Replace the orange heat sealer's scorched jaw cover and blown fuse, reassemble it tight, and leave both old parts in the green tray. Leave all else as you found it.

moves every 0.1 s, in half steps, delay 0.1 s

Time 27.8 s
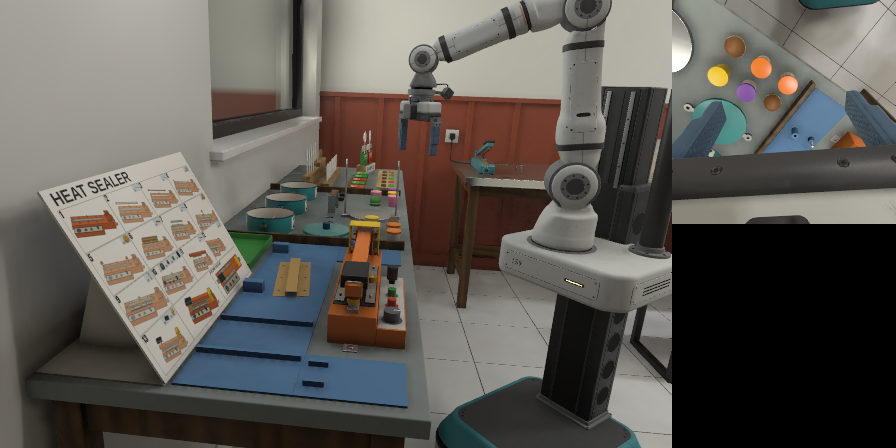C517 R558544575500600500553500415110e642457550

hold
B503500504
B510500513
B519501528
B529501546
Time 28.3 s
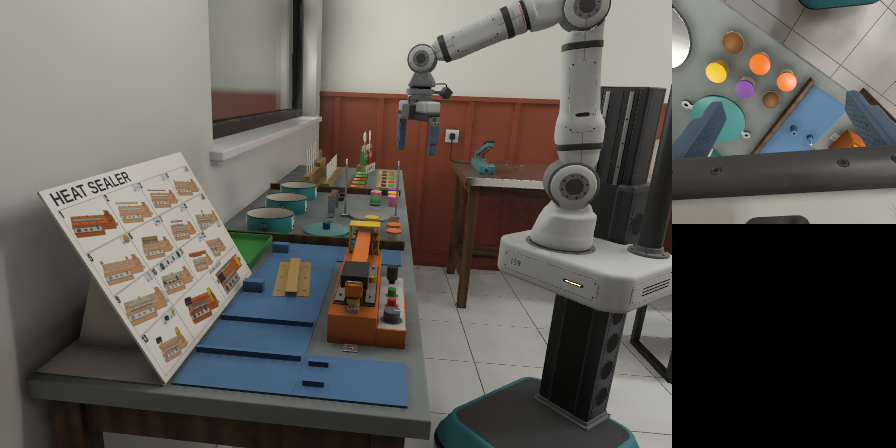C517 R554544570500600500555500417110e639457547

R499500497 B538502561
B545502576
R499500495 B550503587
B552504595
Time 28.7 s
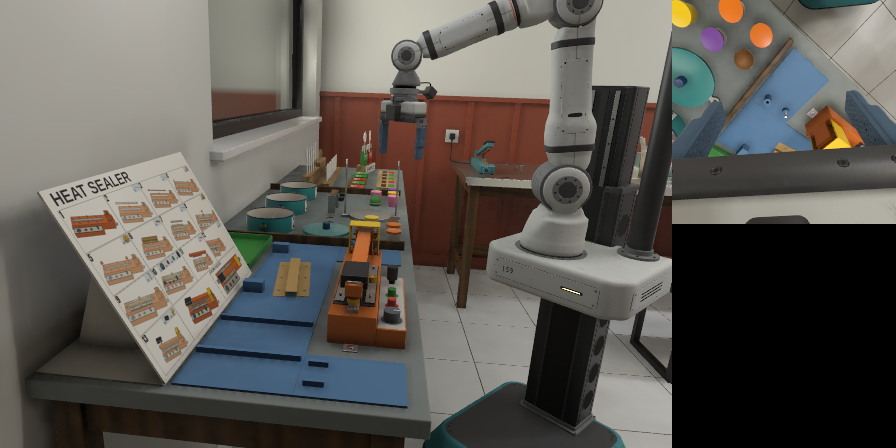C517 R539544544500600500566500425110e627457533

B553505600
B552506599
B548507594
B543508584
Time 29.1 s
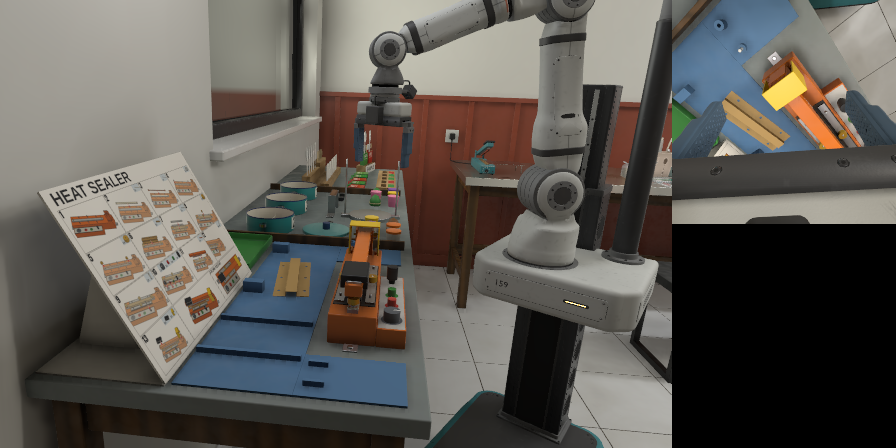C517 R526544505500600500580500441110e614457513

B535509570
B527511549
R502500501 B517513524
R501500503 B507513503
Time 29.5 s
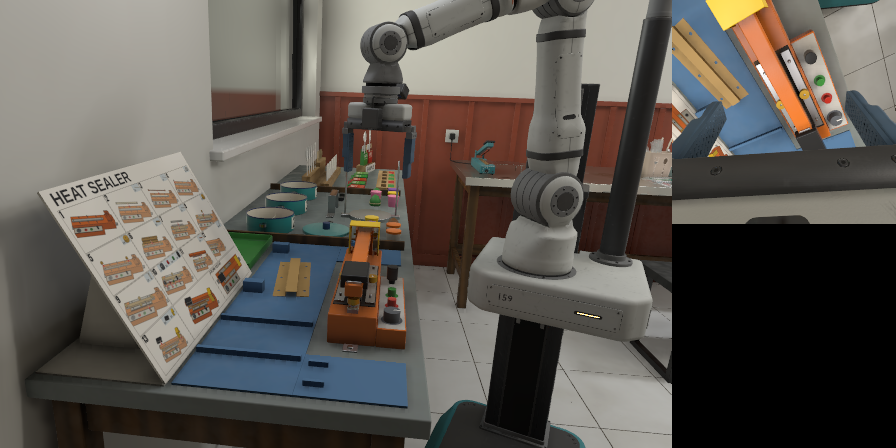C517 R523544478500600501589500455110e608457501

R500500509
hold
hold
hold
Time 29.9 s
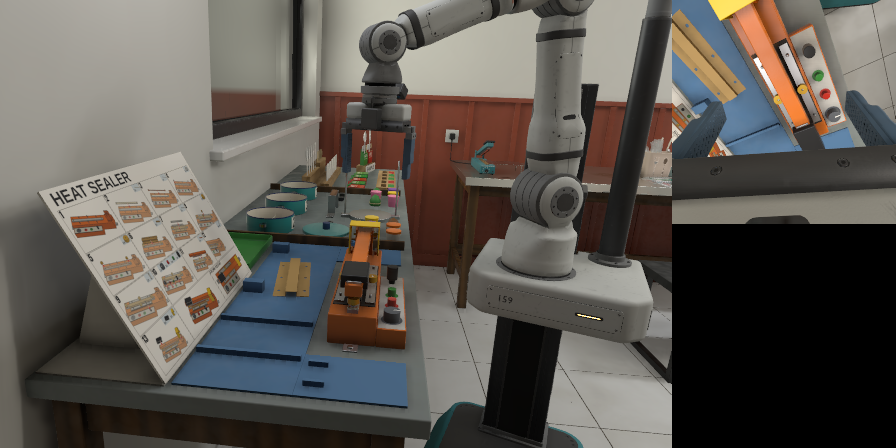C517 R522544479500600500589500454110e608457500

hold
R500498500
hold
hold
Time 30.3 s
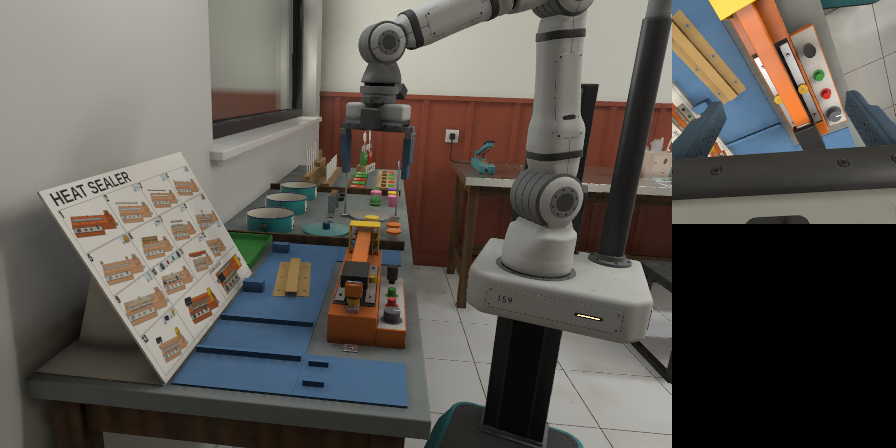C517 R522544479500600500589500454110e608457500

hold
R500508509500526500476 B500500500
R500516521500556500500
R499524527500582500500
R500528537500598500500
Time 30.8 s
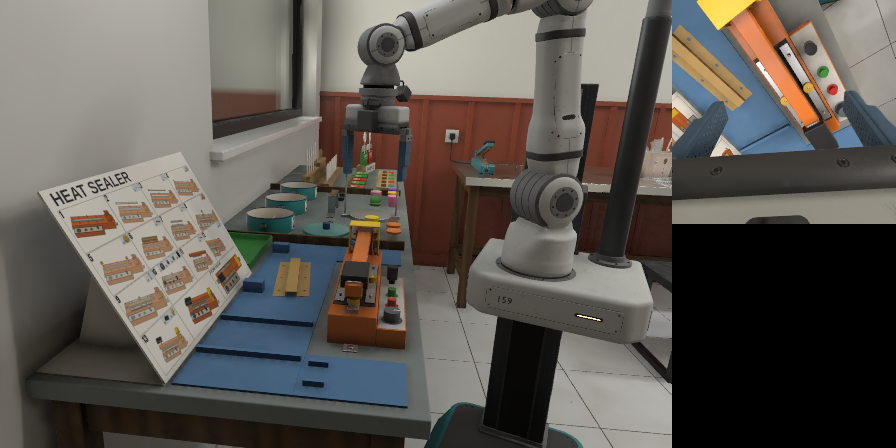C517 R521547480500600500574500433098e607457499

R501530539500606500500
R498532536500608500500
R500532537500608500500
R499532538500610500500
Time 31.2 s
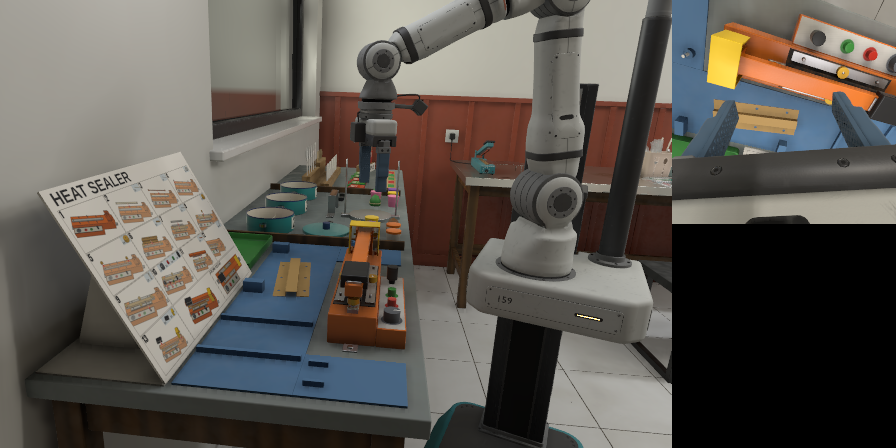C517 R522553489500600500507500400086e606457500

R497532537500610500500
R499532538500608500500
R501530539500608500500
R500530537500608500500
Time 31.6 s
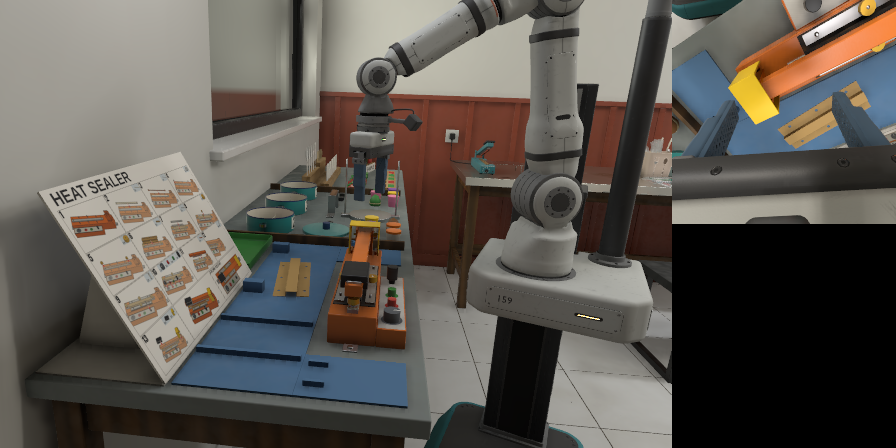C517 R522560497500600500434500425086e603457501

R498530536500608500500
R498530536502602501500
R499524530500582500500
R501516519500560500500
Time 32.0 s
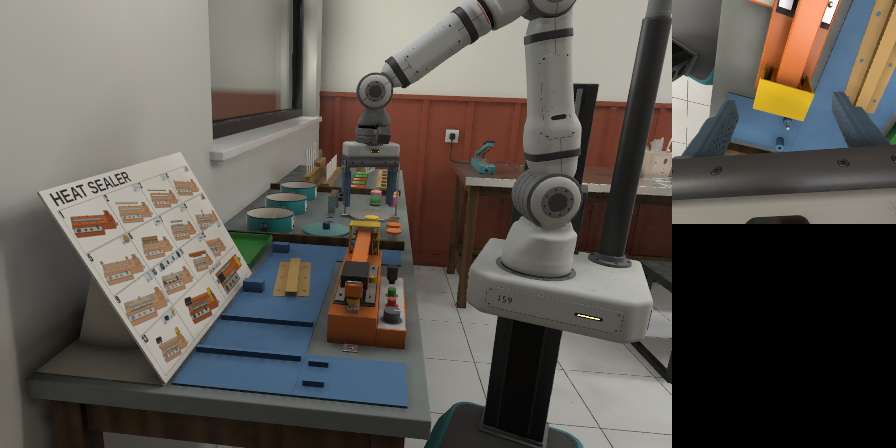C517 R522566504500600500401500490086e600458502

R500508509500532500500
hold
R500500500
hold
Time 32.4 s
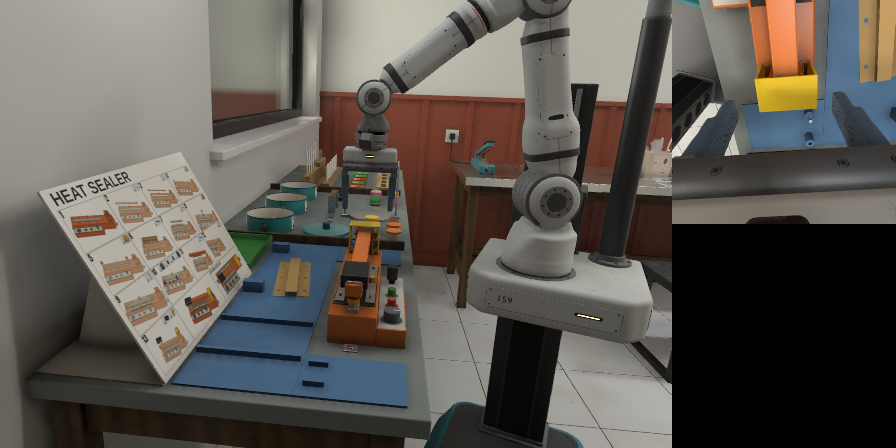C517 R522568506500600500400500510086e599458503

R499502502
R498522503500502500500
R496542507
R497552505500502500500
R498550503
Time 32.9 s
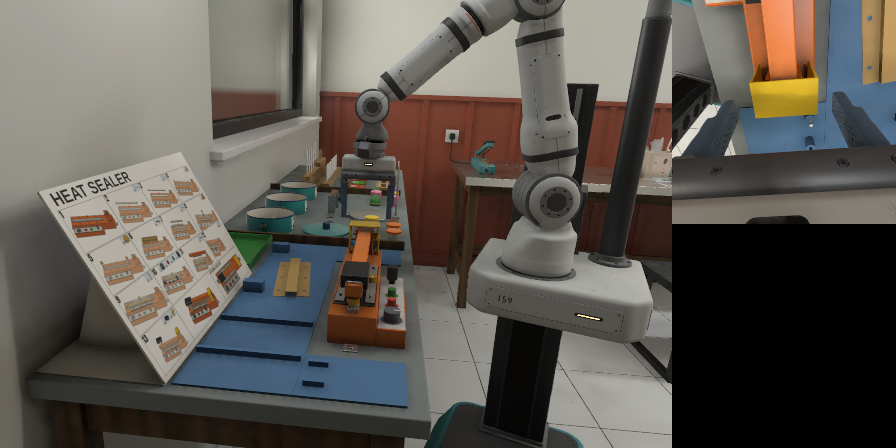C517 R521575507500600500401500511086e594459503

R502542501
R500532500
R500516500
hold
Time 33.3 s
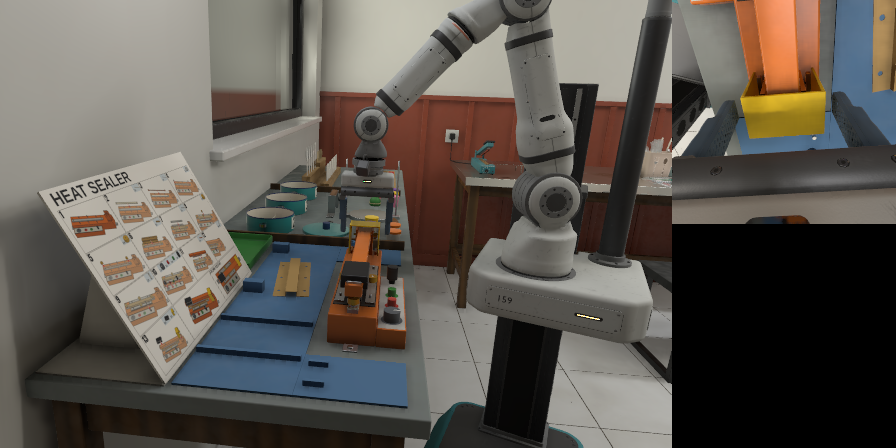C517 R521582507500600500401500511086e589460503

hold
R500500500500500500460
R500500500500500500460
R500500500500500500460
R500500500500500500460
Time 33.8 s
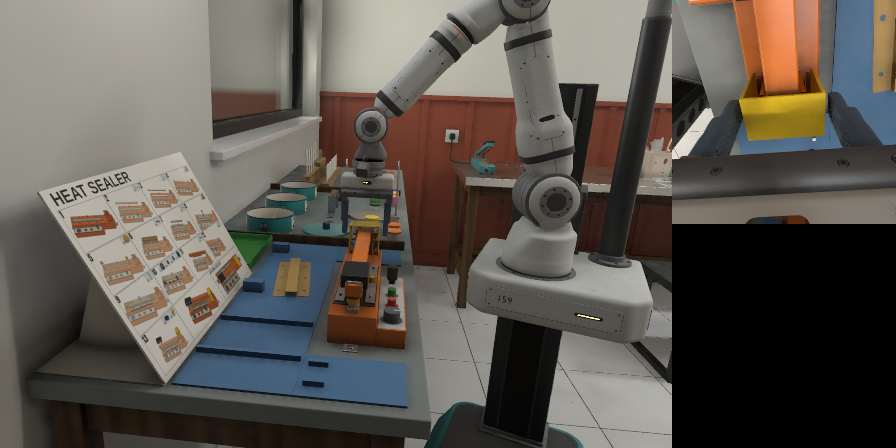C517 R521582507500600500401500511069e589460503

R502500501500500500460
R502500501502500501490
R502500501500500500490
R502500501500500500490
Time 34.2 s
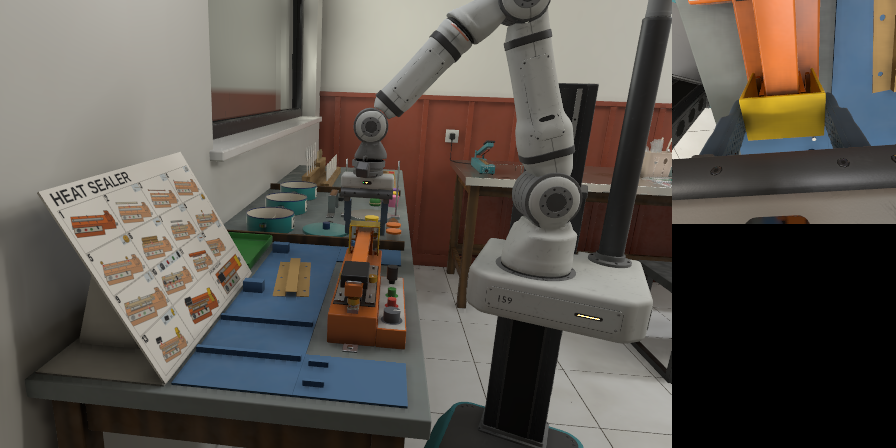C517 R521582507500600499401500511065e589460503

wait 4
R500492500
R500484500
R500474500
R502476501
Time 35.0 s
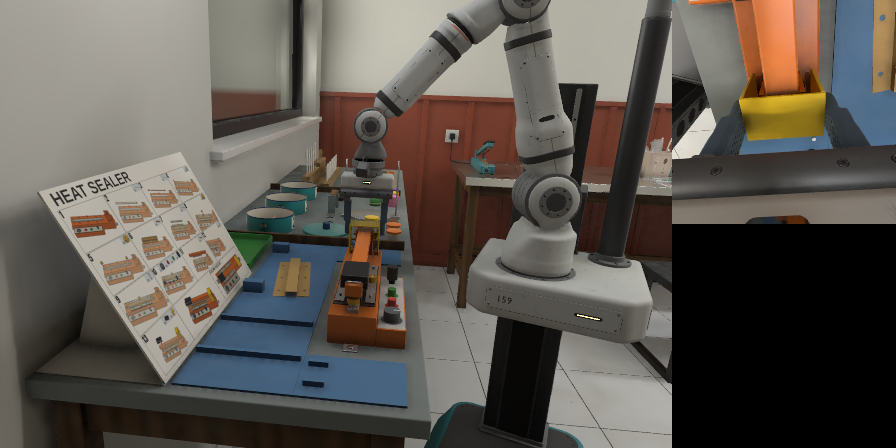C517 R521580507500600500401500511065e591459503

R500488500
hold
hold
hold
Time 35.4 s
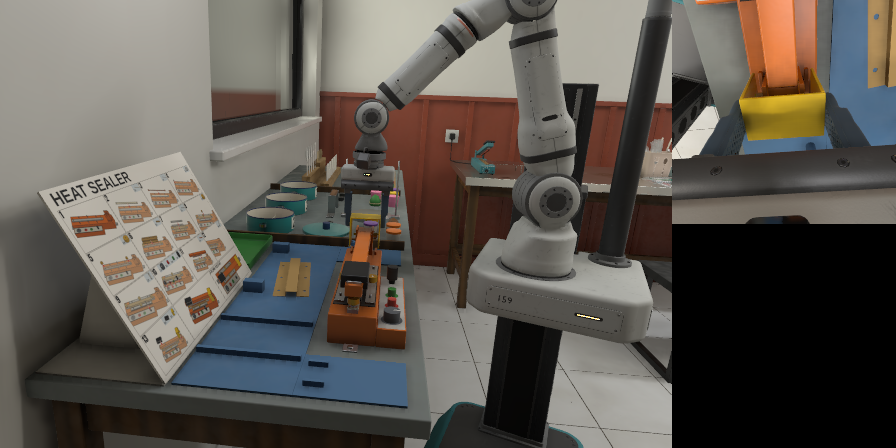C517 R521578507500600500401500511065e592459503

R500480500
R500458500
R502444501
R502446504
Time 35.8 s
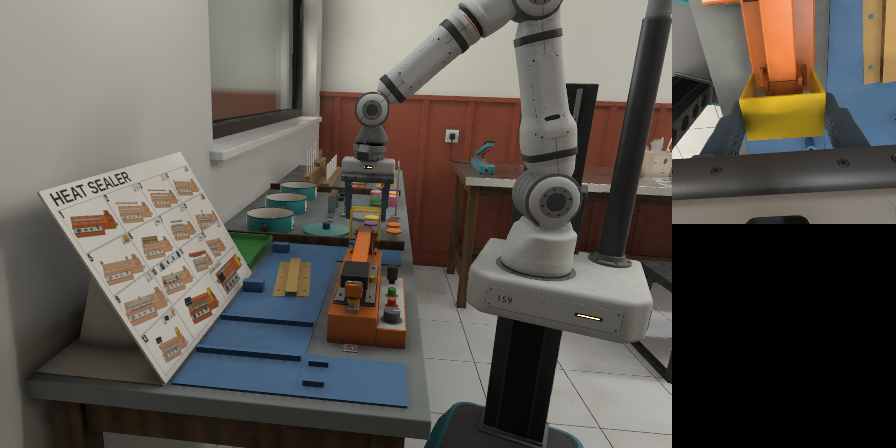C517 R521571507500600500401500511065e597458503

R507462520
R516480541
R527504566
R536524583
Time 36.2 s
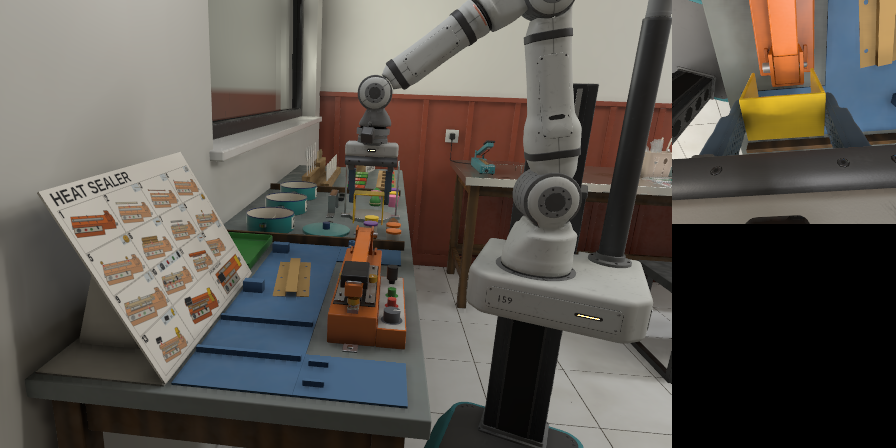C517 R524566515500600499401500511065e602457504

R537554588
R534576582503500499500
R533586576
R530584572
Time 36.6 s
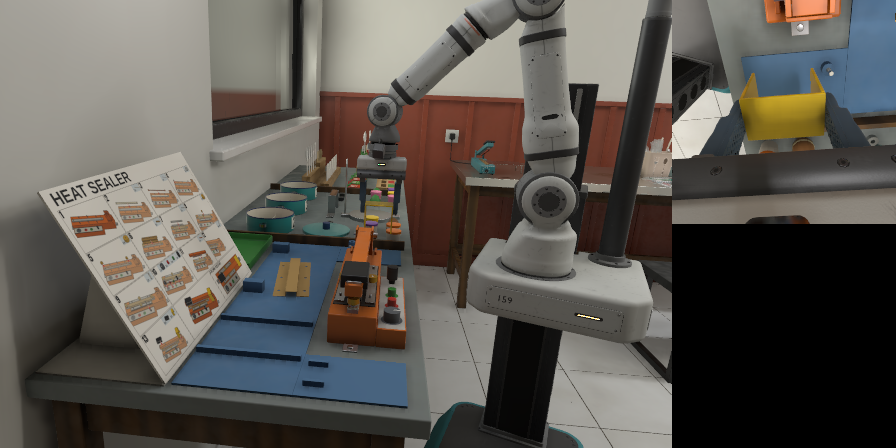C517 R532580532500600500401500511065e597458509

R525572558
R517558539
R510542519
R503528506
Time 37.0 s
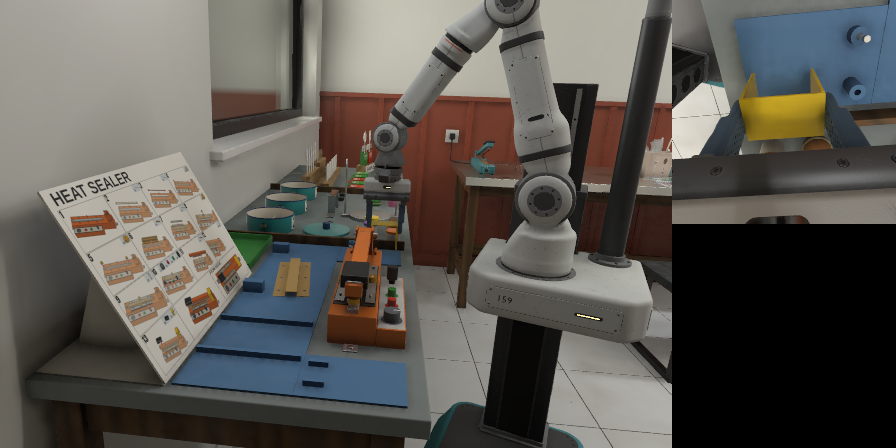C517 R536592541500600500401500511065e588461515

hold
hold
hold
R500500500
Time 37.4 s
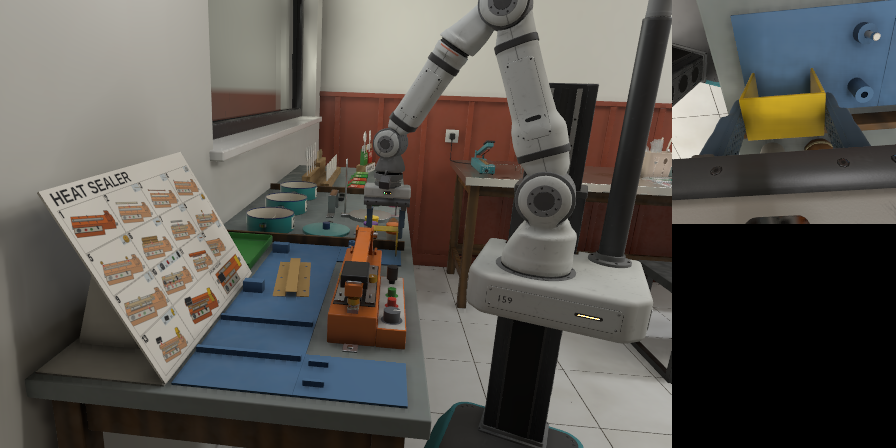C517 R536594541500600500401500511065e587462516

R500500500500500500515
hold
hold
hold
hold
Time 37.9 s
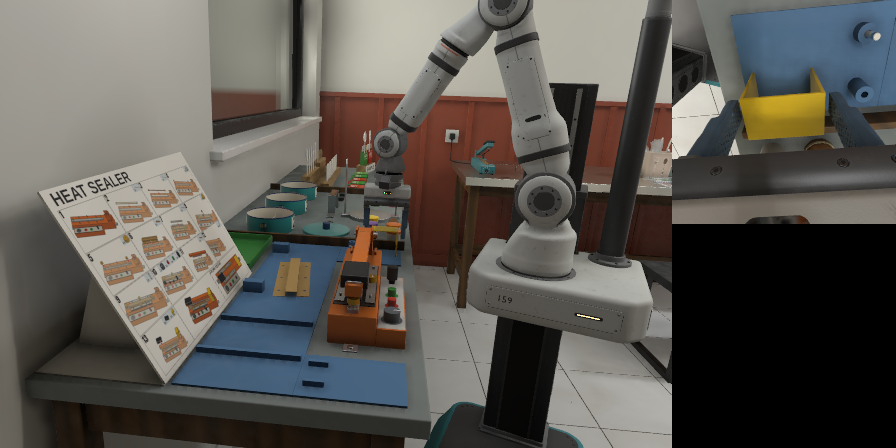C517 R536594541500600500401500511080e587462516

hold
R500478500
R498458499
R500444496500496500500
R499446490500488500460
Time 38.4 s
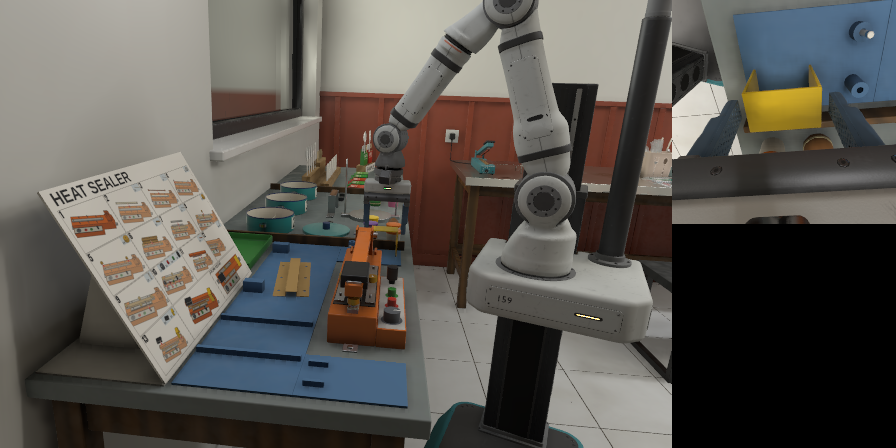C517 R536588541500600500401500511080e593460513

R494456471500464500460
R491470451500438500460
R487476435500416500460
R485476425500402500463
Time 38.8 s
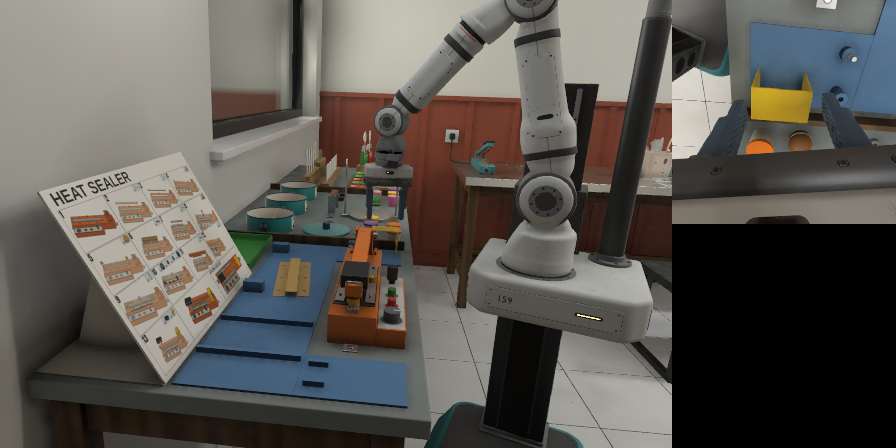C517 R534580534500600500402500479059e599458508

R485478418501396498500
R485484418499396497500
R485490422498398499500
R485492429497406501500
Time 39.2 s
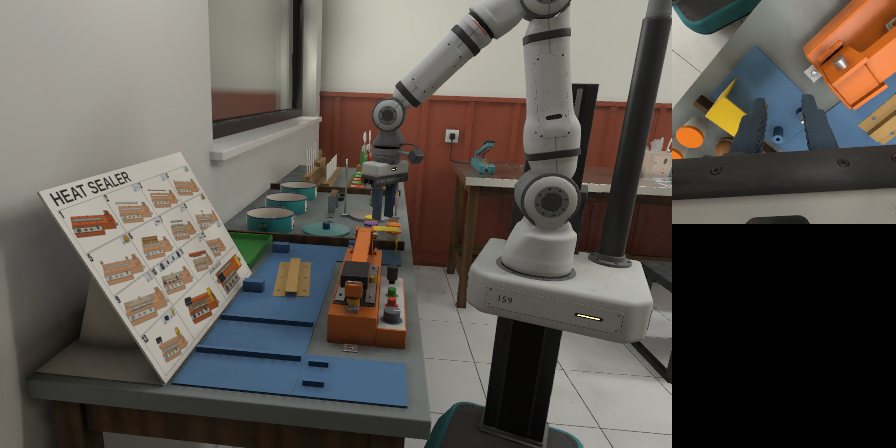C517 R531576517501600501443501418026e601457504

R489494443499426502500
R492496461500450500500
R496498482500474500500
R499500495
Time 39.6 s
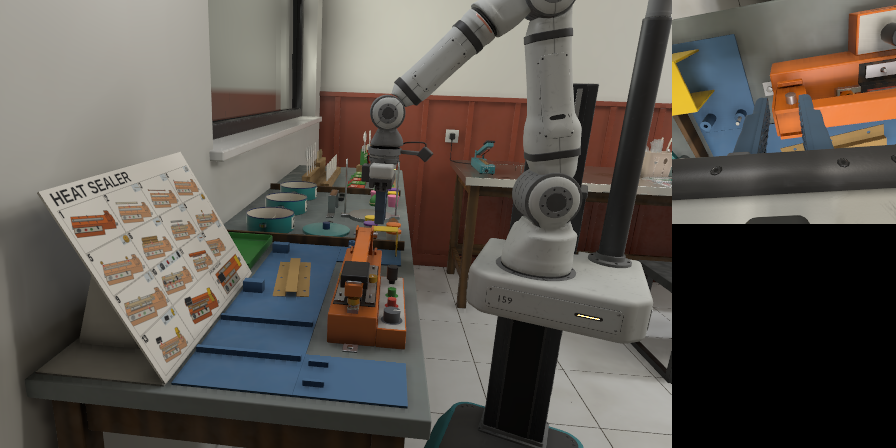C517 R529575507500600501487501401026e601457503

hold
hold
R500520500
R500540500498500499500
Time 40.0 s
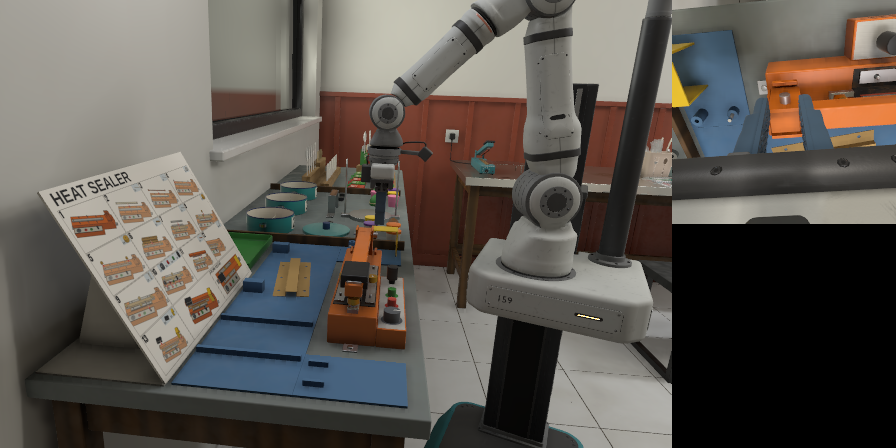C517 R529575506500600500489500401026e600458503

R500544500
R500534500
hold
R500506500
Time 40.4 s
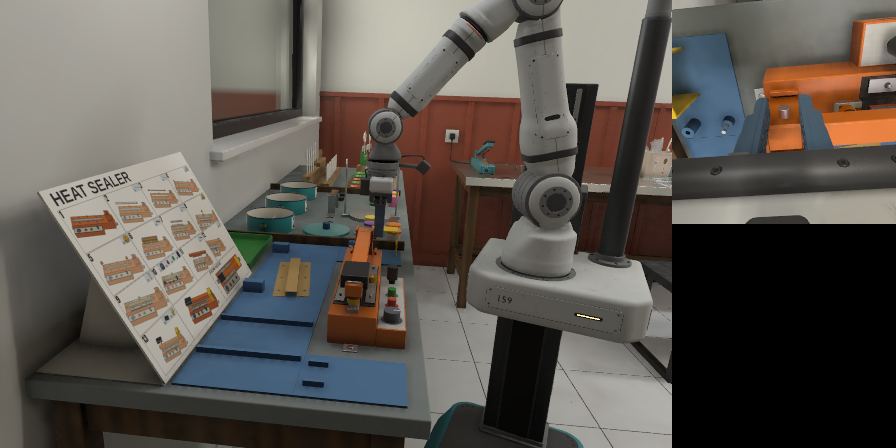C517 R529583506500600500489500401026e594459503

hold
R500500500500500500474
hold
hold
hold
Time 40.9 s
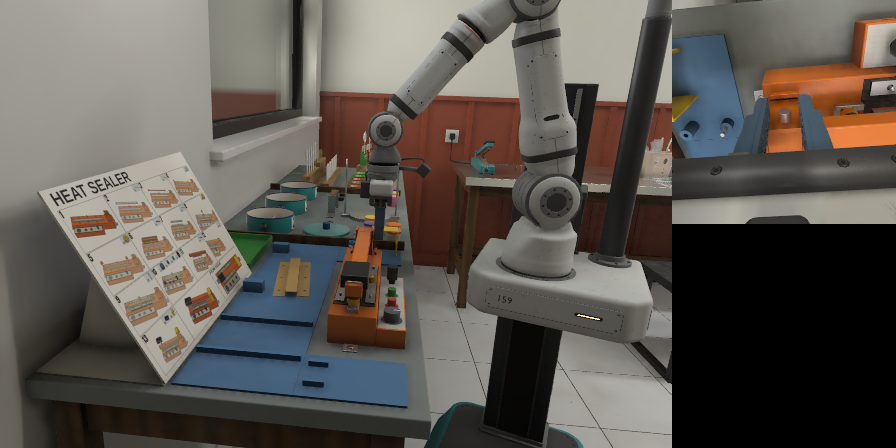C517 R529584506500600500489500401021e594459503

hold
hold
hold
hold
R517500498
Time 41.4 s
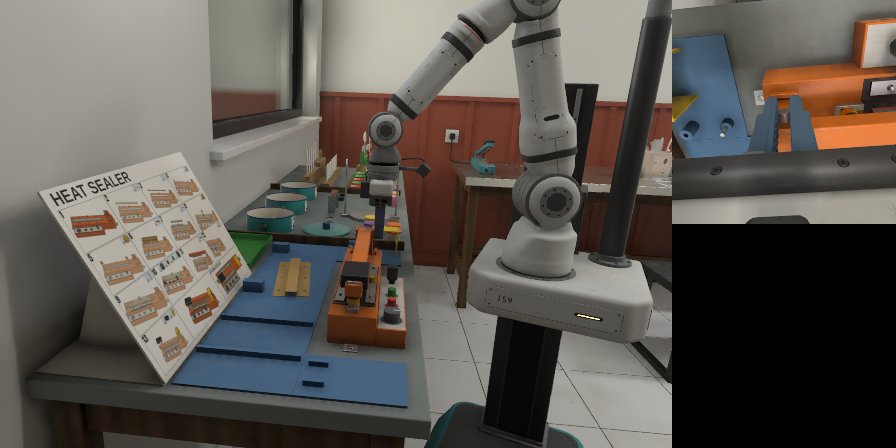C517 R529584506500600500489500401010e594459503

R532500495
R541500496
R541500496
R539500497
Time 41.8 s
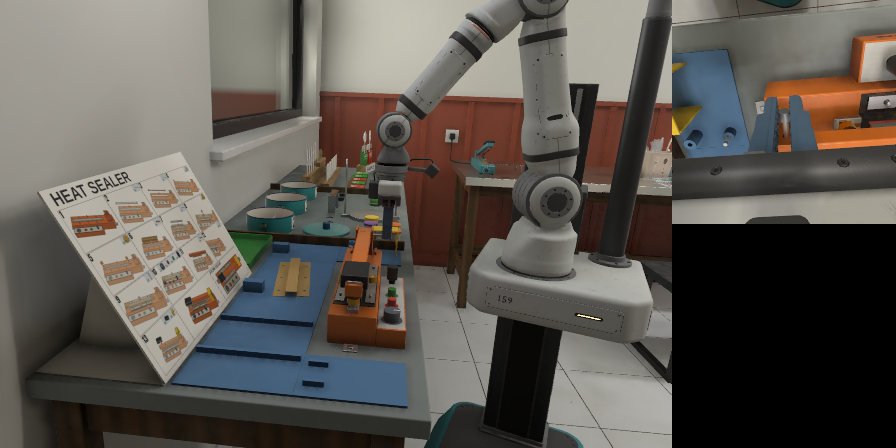C517 R535584506500600500489500401010e600458503

R534498496
R522498498
hold
R500500500
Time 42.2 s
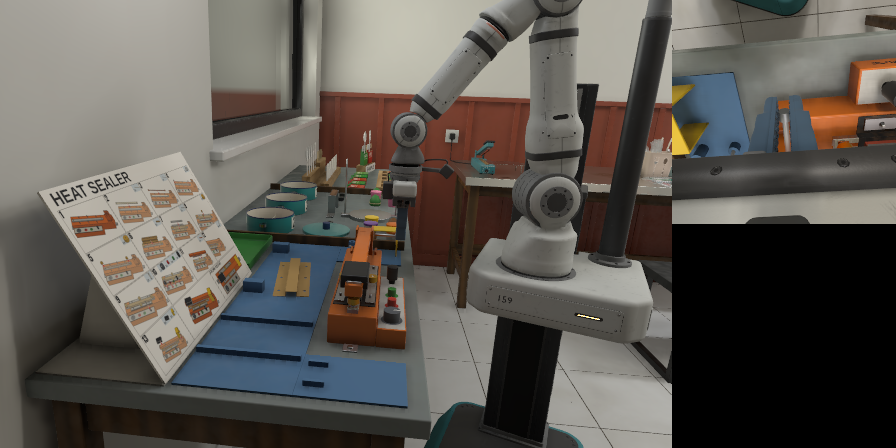C517 R541583505500600500489500401010e605457502

hold
R500496500
R499472502
R499450506
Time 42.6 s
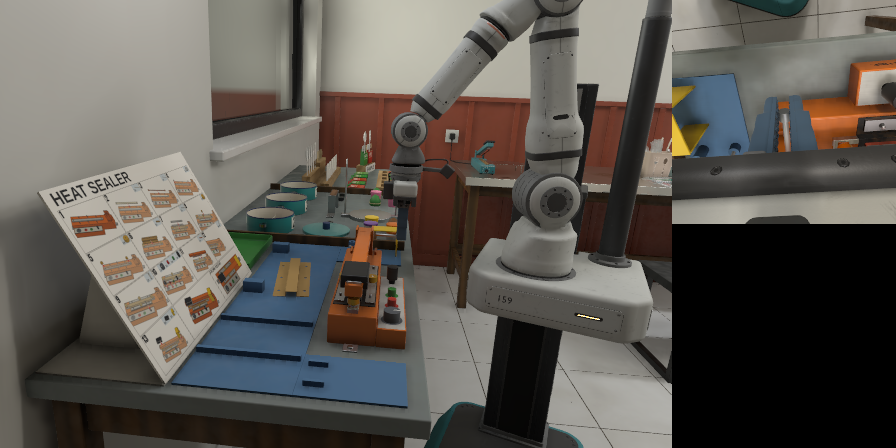C517 R541583505500600500489500401010e606457502

R497450521
R494468538
R489488547
R490506550
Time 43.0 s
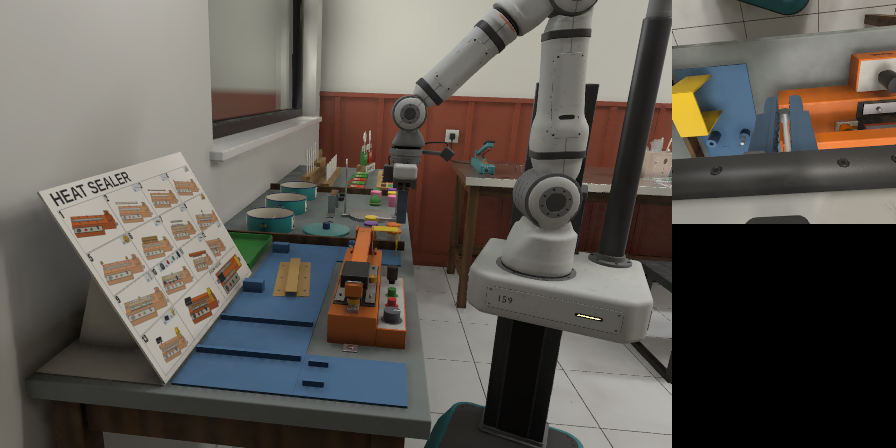C517 R540574511500600499489499401010e611456503

R488534565
R487564575
R489586560
R495596534
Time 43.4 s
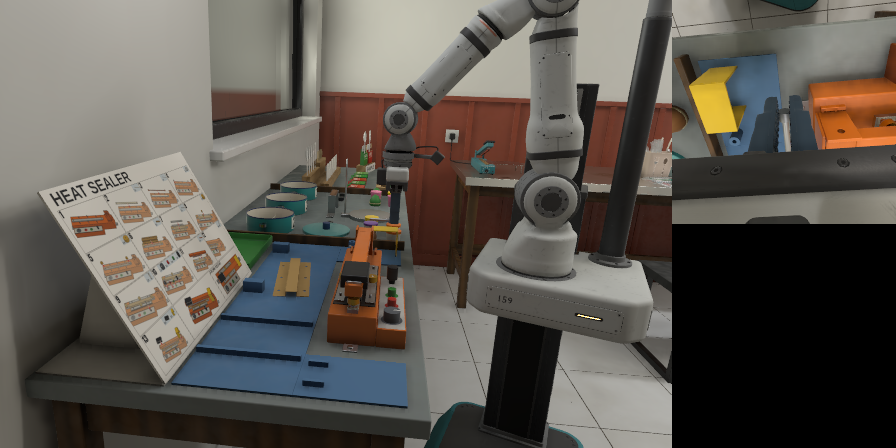C517 R538583524501600499489499401010e597458507

R499594513
R500582504502500501500
R500558500
R501534498
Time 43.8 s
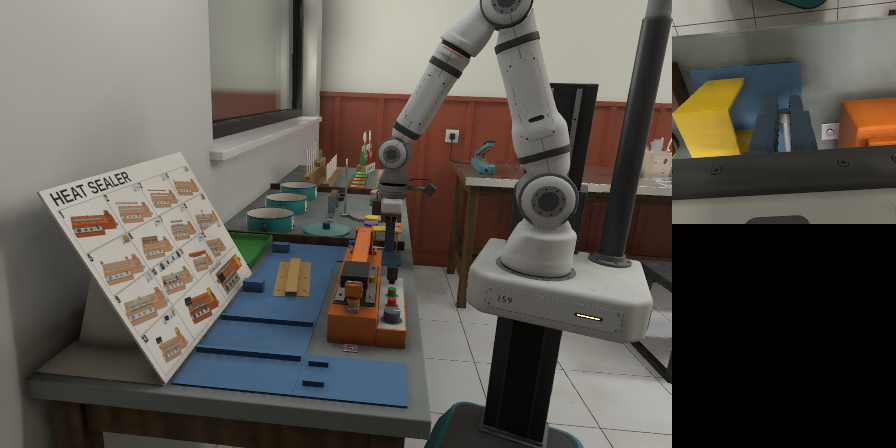C517 R537602527501600500489500401010e581463513

R501516498
hold
hold
hold
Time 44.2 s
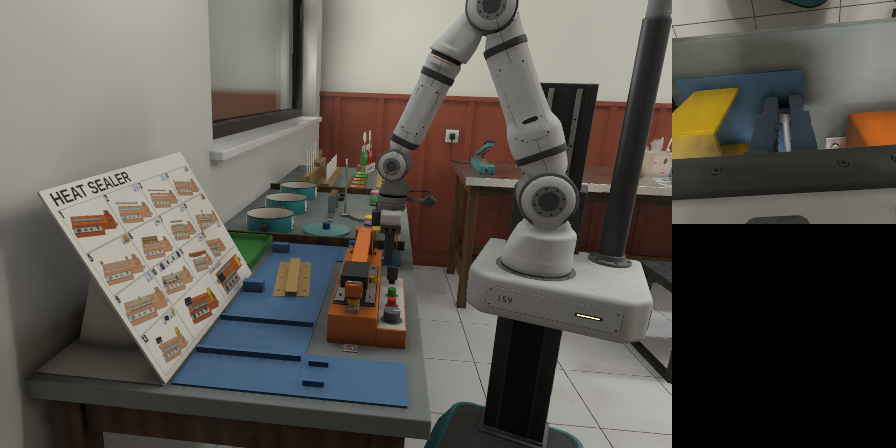C517 R537605527500600500489500401010e579464513

R500500500500500500513
hold
hold
hold
hold
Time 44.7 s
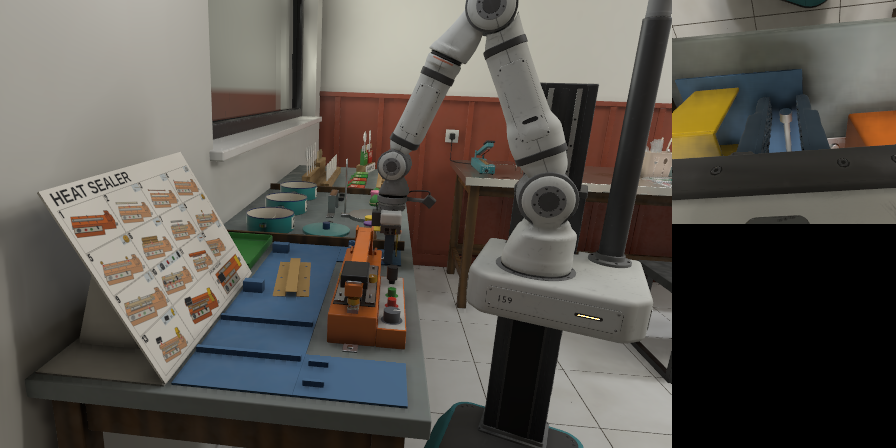C517 R537605527500600500489500401023e579464513

hold
hold
hold
R500470500
R500440500500502500500
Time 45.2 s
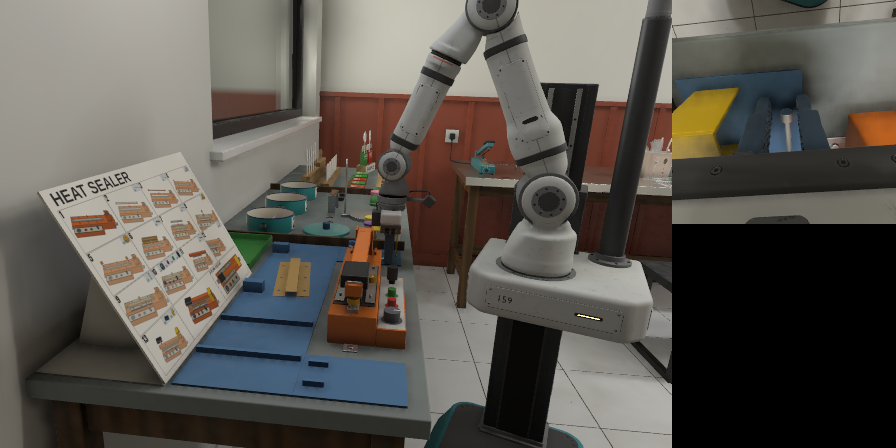C517 R537603527500600500489500401023e581463513

R498412492500506500500
R494404483500512500520
R489418471500520500500
R490444465500524500500
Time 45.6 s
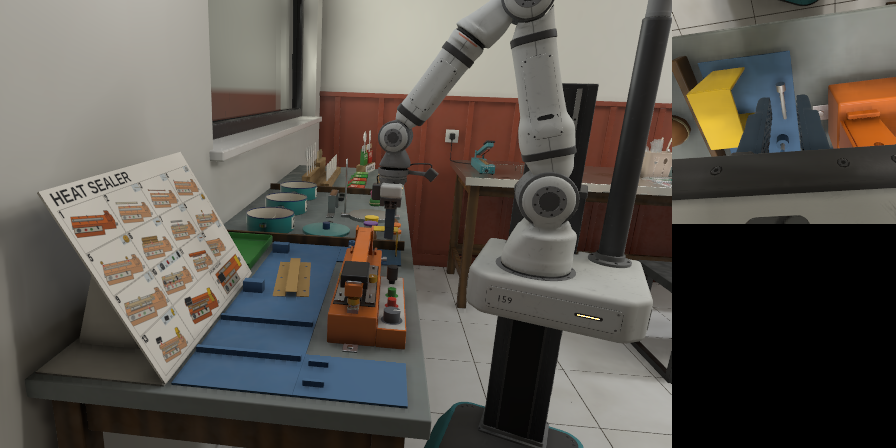C517 R536585523500600500480500402031e598458507

R487466463500526500500
R486474460498530499500
R479476435498546499500
R471478410500564500500
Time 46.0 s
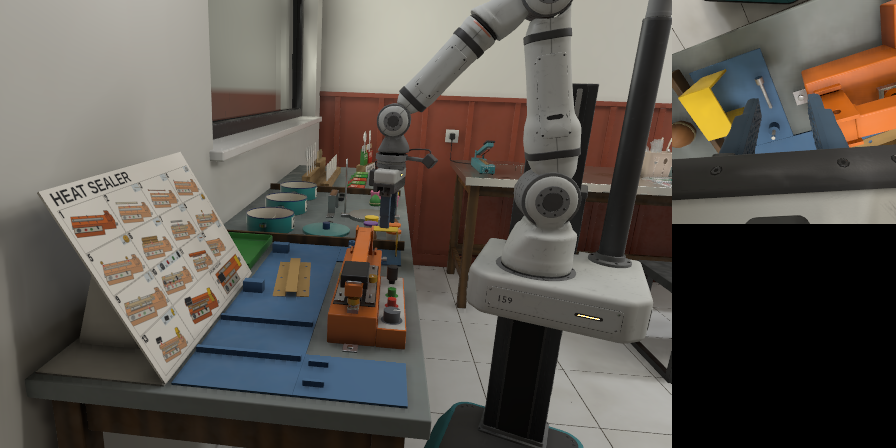C517 R533578514500600500457500410043e602457504

R465484388500578500500
R461492379497586501500
R458498372497590501500
R459500371498590499500
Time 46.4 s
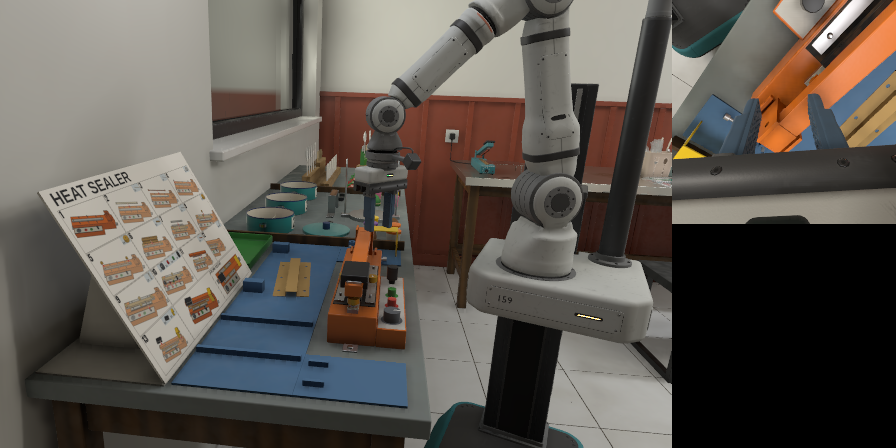C517 R525576489500600501414500450043e596458499

R462498377498586499500
R464498390497578501500
R472500415497560501500
R482500443499542502500
